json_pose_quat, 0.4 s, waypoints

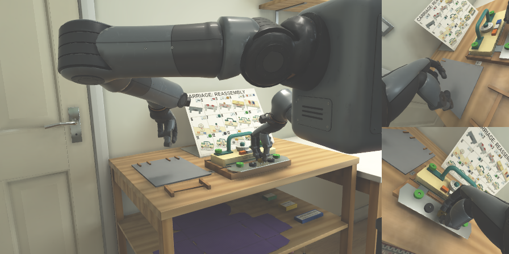R 519 -5 55, -2 -1 -100, 98 19 -3, 11, tips 16 32 123, 25 59 125, 6 61 124, -14 43 56. L 542 314 126, 1 -1 -100, -96 30 -1, 19, tips 17 -22 108, 26 -71 109, 6 -44 75, -13 -40 67. Base. Camera -394 467 356, 96 -23 -18, -24 -97 -4
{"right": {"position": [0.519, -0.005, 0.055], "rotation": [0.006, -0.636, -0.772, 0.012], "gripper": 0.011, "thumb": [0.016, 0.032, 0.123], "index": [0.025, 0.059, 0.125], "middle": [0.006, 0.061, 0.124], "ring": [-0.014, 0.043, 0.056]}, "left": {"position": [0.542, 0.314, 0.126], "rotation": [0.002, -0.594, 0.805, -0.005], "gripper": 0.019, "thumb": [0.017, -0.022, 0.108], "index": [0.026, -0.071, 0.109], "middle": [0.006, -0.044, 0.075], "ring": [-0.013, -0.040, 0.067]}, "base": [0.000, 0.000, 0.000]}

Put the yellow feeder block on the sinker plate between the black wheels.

{"right": {"position": [0.519, -0.005, 0.050], "rotation": [0.006, -0.639, -0.769, 0.012], "gripper": 0.000, "thumb": [0.019, 0.045, 0.119], "index": [0.024, 0.052, 0.123], "middle": [0.006, 0.055, 0.121], "ring": [-0.013, 0.043, 0.057]}, "left": {"thumb": [0.018, -0.022, 0.108], "index": [0.027, -0.071, 0.109]}}
